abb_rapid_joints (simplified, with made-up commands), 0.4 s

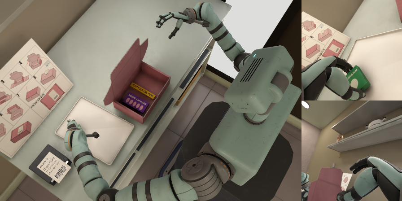R joints 18 25 17 101 128 -78 -1, 476 -219 1088, 11 92 -38, 68 21 70, 60, tips 13 3 105, 18 76 106, 4 76 105. L joints 48 56 -57 76 81 -44 15, 578 291 845, 0 0 -100, -90 43 0, 50, tips 13 -8 104, 18 -70 105, 4 -71 105. Torso joints 297. Base. Camera 101 462 2162, 21 -33 -92, -82 -57 2
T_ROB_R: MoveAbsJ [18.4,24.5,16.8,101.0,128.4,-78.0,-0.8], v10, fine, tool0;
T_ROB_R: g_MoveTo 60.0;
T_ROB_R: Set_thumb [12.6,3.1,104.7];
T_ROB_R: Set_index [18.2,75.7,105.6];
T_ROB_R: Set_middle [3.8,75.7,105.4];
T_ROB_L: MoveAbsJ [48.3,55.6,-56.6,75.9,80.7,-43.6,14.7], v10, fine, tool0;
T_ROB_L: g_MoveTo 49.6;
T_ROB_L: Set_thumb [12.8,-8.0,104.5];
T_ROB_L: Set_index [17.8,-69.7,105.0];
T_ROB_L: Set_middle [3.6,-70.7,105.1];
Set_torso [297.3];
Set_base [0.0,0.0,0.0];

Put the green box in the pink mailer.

T_ROB_R: MoveAbsJ [18.3,24.5,16.8,101.1,128.4,-78.0,-0.7], v10, fine, tool0;
T_ROB_R: g_MoveTo 59.8;
T_ROB_R: Set_index [18.1,75.9,105.6];
T_ROB_R: Set_middle [3.9,75.9,105.4];
T_ROB_L: MoveAbsJ [49.8,62.8,-55.6,89.8,77.8,-50.5,29.5], v150, fine, tool0;
T_ROB_L: g_MoveTo 34.8;
T_ROB_L: Set_thumb [13.4,-20.7,103.4];
T_ROB_L: Set_index [17.1,-61.3,104.1];
T_ROB_L: Set_middle [3.6,-66.2,104.4];
Set_base [0.0,0.1,0.0];
